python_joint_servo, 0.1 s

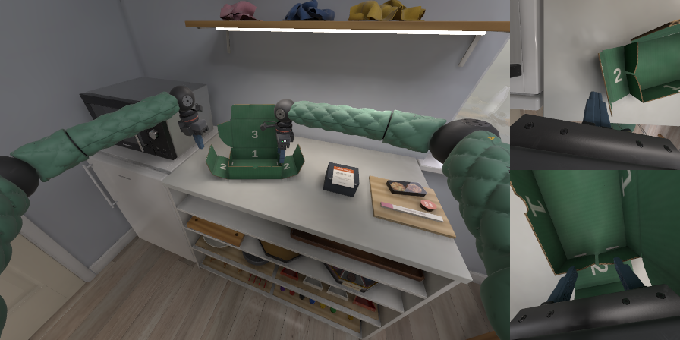R joints 89 33 -93 89 89 -86 -34, 861 -117 79, 0 0 -100, 100 0 0, 67. L joints 78 45 -73 94 84 -91 21, 860 237 132, 7 -14 -99, -44 -89 9, 0. Torso joints 649. Base. Head 0 38. Camera 148 1 561, 78 0 -62, 0 -100 0
right.servo_j([1.553, 0.582, -1.628, 1.556, 1.554, -1.500, -0.596])
right.gripper.move(0.067)
left.servo_j([1.369, 0.784, -1.270, 1.635, 1.474, -1.586, 0.370])
left.gripper.move(0.000)
torso.move(0.649)
base.move(0.000, 0.000, 0.000)
head.move(0.000, 0.662)

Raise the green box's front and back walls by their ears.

right.servo_j([1.545, 0.582, -1.632, 1.554, 1.545, -1.488, -0.597])
left.servo_j([1.340, 0.799, -1.271, 1.613, 1.514, -1.553, 0.491])
torso.move(0.648)
head.move(-0.001, 0.665)
